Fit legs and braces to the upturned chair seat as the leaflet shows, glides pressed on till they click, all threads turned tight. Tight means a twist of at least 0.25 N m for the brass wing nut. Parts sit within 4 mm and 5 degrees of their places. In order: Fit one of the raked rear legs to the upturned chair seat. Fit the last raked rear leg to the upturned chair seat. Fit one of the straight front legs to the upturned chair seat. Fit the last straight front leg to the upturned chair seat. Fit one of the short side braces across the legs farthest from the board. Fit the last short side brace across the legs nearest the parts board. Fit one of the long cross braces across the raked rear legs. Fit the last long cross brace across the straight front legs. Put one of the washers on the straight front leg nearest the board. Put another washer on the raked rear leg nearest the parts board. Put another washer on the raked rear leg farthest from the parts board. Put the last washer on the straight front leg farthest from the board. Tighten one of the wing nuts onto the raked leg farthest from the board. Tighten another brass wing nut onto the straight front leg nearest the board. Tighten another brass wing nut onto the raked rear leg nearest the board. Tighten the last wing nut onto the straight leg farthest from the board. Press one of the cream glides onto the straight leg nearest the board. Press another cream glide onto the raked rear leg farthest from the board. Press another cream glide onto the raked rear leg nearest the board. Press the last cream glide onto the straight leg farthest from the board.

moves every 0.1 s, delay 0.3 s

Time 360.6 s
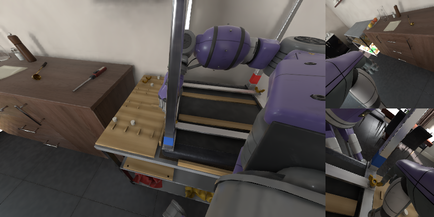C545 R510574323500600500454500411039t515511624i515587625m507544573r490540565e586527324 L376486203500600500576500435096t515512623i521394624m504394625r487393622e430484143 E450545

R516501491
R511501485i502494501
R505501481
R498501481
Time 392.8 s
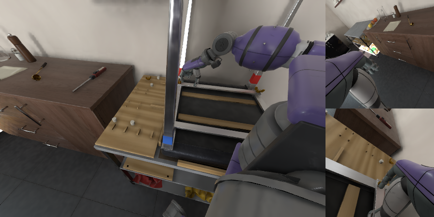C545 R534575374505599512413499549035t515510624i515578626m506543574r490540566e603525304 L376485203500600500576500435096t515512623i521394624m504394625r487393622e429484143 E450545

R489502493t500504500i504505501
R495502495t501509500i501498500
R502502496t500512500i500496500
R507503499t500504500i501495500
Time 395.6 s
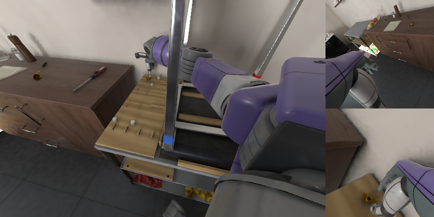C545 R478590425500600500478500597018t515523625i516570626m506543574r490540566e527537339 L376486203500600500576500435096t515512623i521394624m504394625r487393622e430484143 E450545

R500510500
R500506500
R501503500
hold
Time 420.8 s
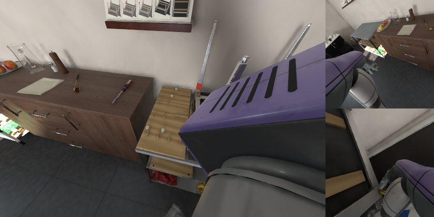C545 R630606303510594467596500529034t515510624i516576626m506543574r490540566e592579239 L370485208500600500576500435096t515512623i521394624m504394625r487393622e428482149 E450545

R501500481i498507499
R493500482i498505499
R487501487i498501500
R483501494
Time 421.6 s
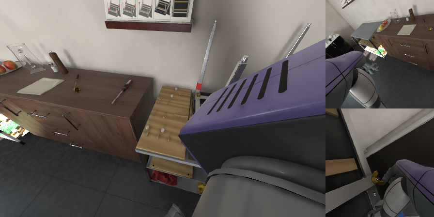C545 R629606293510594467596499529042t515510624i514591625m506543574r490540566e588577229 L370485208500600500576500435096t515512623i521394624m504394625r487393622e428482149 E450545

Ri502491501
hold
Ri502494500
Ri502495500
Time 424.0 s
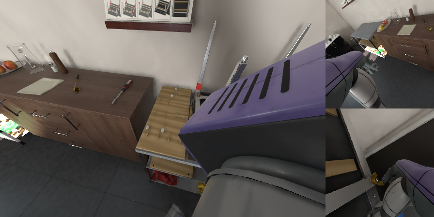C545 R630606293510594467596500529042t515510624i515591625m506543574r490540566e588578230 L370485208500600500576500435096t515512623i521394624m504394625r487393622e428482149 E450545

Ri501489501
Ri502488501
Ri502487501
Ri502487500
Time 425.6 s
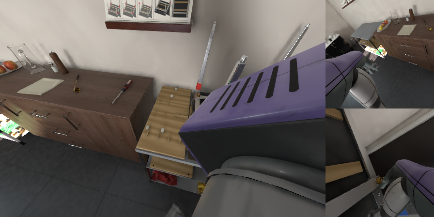C545 R626606298510594466597499526035t515510624i513578625m506543574r490540566e589580235 L370485208500600500576500435096t515512623i521394624m504394625r487393622e428482149 E450545

Ri506502501
R495502507i506502501
R494502502i507503501
R495502498i507503501e498496490
R497502496
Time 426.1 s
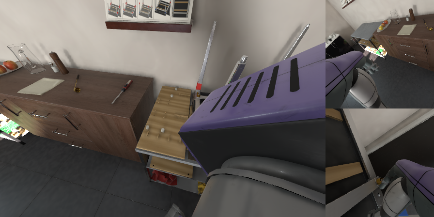C545 R626606298510594466597499525035t515510624i513578625m506543574r490540566e589580236 L370485208500600500576500435096t515512623i521394624m504394625r487393622e428482149 E450545

R497495500500496502500i505499500
R496486508501496502500
R494488528505494501500i503500500
R491498549510490500500
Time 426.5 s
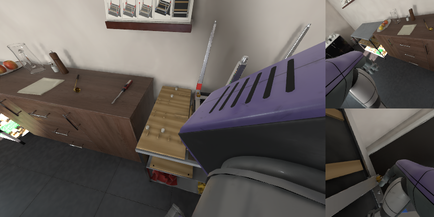C545 R625606296511594467596499527038t515510624i517584626m506543574r490540566e588579232 L370485208500600500576500435096t515512623i521394624m504394625r487393622e428482149 E450545

R489504561512486501500i497501500
R489503565513483501500i496501499
R489500566512479502500i495501499
R490498565511475503500i497500500
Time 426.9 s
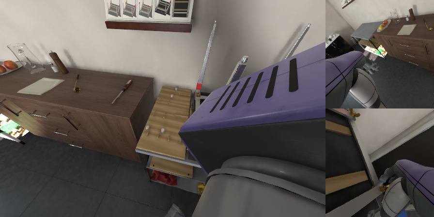C545 R622603306512596475594498535038t515510624i521583626m506543574r490540566e590580238 L370485208500600500576500435096t515512623i521394624m504394625r487393622e428482149 E450545

R490497564509472504500
R490497561507472504500e512491526
R490496559506471504500
R490496557504471504500
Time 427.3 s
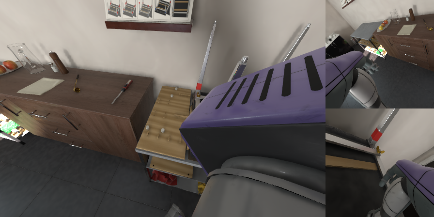C545 R618603334513599494580493560038t515510624i516584625m506543574r490540566e593583251 L370485208500600500576500435096t515512623i521394624m504394625r487393622e428482149 E450545

R490496555503471504500
R490496554502470503500
R490497552500470503500
R489498549499471502500
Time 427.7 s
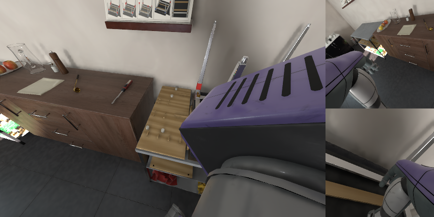C545 R613602359507600505550492586038t515510624i515583626m506543574r490540566e598578264 L370485208500600500576500435096t515512623i521394624m504394625r487393622e428482149 E450545

R487499546499471501500
R486501540499471500500
R485503535498471499500
R484505532498471498500
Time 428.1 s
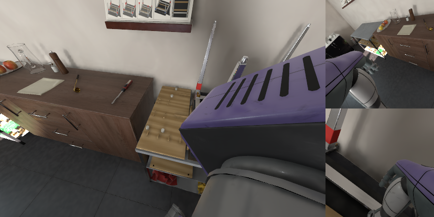C545 R609601381500600506509494599038t515510624i515583626m506543574r490540566e601569282 L370485208500600500576500435096t515512623i521394624m504394625r487393622e427482149 E450545

R484508524498471498500
R484511516499472499500
R487511508500477499500
R490511502500482499500
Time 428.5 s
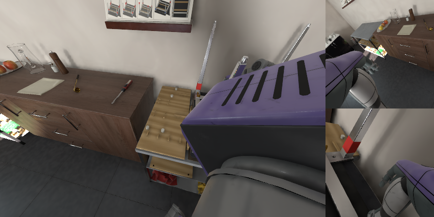C545 R602603396499600502468498595038t515510624i515583626m506543574r490540566e597560302 L370485208500600500576500435096t515512623i521394624m504394625r487393622e428482149 E450545

R494509499499488500500
hold
R500501500500499500500
hold
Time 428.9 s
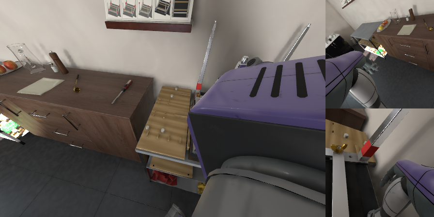C545 R597607401500600500438500578038t515510624i515583626m506543574r490540566e590554315 L370485208500600500576500435096t515512623i521394624m504394625r487393622e428482149 E450545

hold
R499500500
R497500500 B499499499
R495500500 B498497499
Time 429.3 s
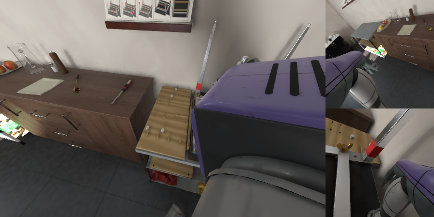C545 R596609400500600500434500575038t515510624i515583626m506543574r490540566e588554317 L370485208500600500576500435096t515512623i521394624m504394625r487393622e428482149 E450545

R493500500 B496496498
R491500500 B495495498
R488500500500499500500 B495493497
R486500500 B494492496
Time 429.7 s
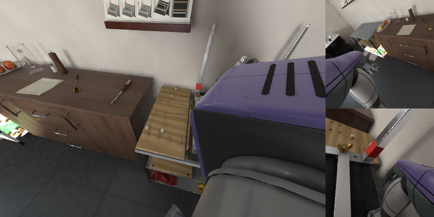C545 R595608400500600500434500575038t515510624i515583626m506543574r490540566e588554316 L370485208500600500576499435096t515512623i521394624m504394625r487393622e427482149 E450545

R483500501500499500500 B493491496
R482501500 B492491495
R482500499500499501500 B492490495
R480500499 B491489495
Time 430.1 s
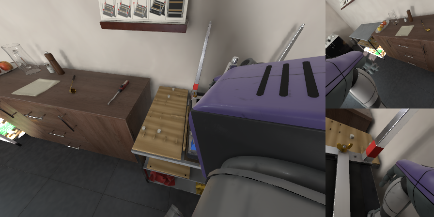C545 R589608401500600500434500575038t515510624i515583626m506543574r490540566e589556314 L370485208500600500576499435096t515512623i521394624m504394625r487393622e427482148 E450545

R478500500500499500500 B490488495
R477501500500499500500 B490488494
R477500499500498500500 B490487494
R476499499 B489487494
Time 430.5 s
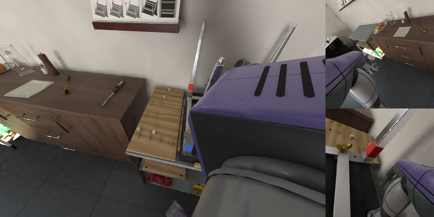C545 R581608400500600500433500574038t515510624i515583626m506543574r490540566e589559313 L370485208500600500576499435096t515512623i521394624m504394625r487393622e427482148 E450545

R476499500 B489487494
R475500499500499501500 B489487493
R475500499500498501500 B489487494
R477501499 B489487494
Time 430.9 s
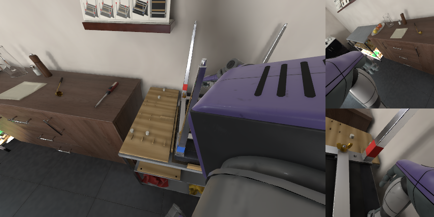C545 R571608400501600500431501573038t515510624i515583626m506543574r490540566e588561312 L370485208500600500576499435096t515512623i521394624m504394625r487393622e427482148 E450545

R477500499500499500500 B490487494
R478500499500499500500 B490488494
R479500499 B491489495
R480499499500499500500 B491489495
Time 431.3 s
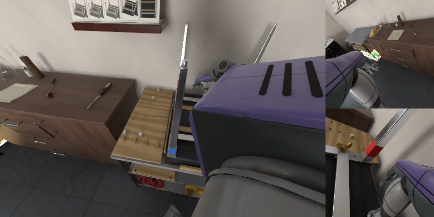C545 R561609400500600500430500571038t515510624i515583626m506543574r490540566e587562312 L370485208500600500576499435096t515512623i521394624m504394625r487393622e427482148 E450545

R481499499 B492490495
R483500499500499500500 B492491496
R486500499500499501500 B494492496
R487499499 B495493497
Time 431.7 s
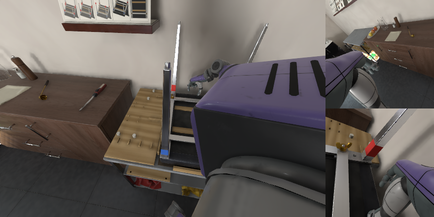C545 R552608400501600500429501570038t515510624i515583626m506543574r490540566e587562313 L370485208500600500576500435096t515512623i521394624m504394625r487393622e427482148 E450545

R490500499 B495495497
R492500499500499500500 B496496498
R495500499 B497497499
R496500500
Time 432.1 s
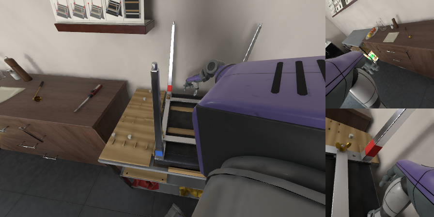C545 R546608399500600500428500570038t515510624i515583626m506543574r490540566e586562314 L370485208500600500576500435096t515512623i521394624m504394625r487393622e427482148 E450545

hold
hold
hold
hold
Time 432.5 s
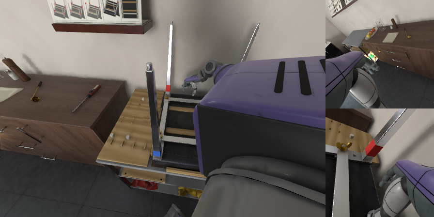C545 R544609399500600500428500569038t515510624i515583626m506543574r490540566e586562314 L370485208500600500576500435096t515512623i521394624m504394625r487393622e427482149 E450545

R493495495500494500500
R485490490500488500500
R479490483500482500500
R475494477500477500500
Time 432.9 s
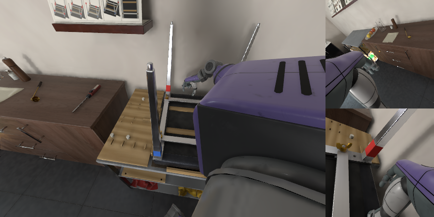C545 R544608399500600500427500569038t515510624i515583626m506543574r490540566e586562314 L370485208500600500576500435096t515512623i521394624m504394625r487393622e427482149 E450545

R473495472500473500500
R474495470499472500500
R476495468499473500500
R476494466500473500500
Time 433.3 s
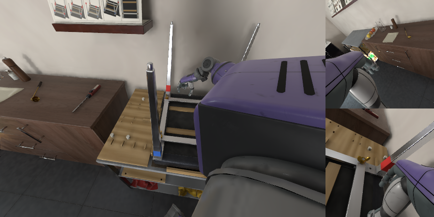C545 R534605391500600500411500545038t515510624i515583626m506543574r490540566e586561315 L370485208500600500576500435096t515512623i521394624m504394625r487393622e428482149 E450545

R477494464500473500500
R478494464499473500500
R479494463499473500500
R480494461499473500500
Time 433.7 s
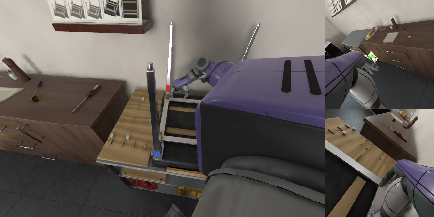C545 R524602377501600501400501507038t515510624i515583626m506543574r490540566e585561316 L370485208500600500576500435096t515512623i521394624m504394625r487393622e428482149 E450545

R480494459499473501500
R480494458499473501500
R480495457499473500500e495493508
R480496456499473500500
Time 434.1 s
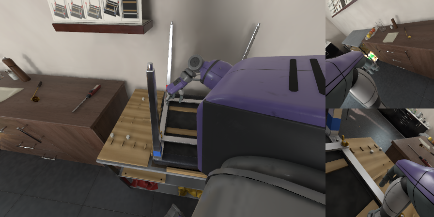C545 R515600362501600501405501469038t515510624i515583626m506543574r490540566e584560317 L370485208500600500576499435096t515512623i521394624m504394625r487393622e428482149 E450545

R480498455499473500500
R481500456499475501500
R485504463499480501500
R489507473499486500500
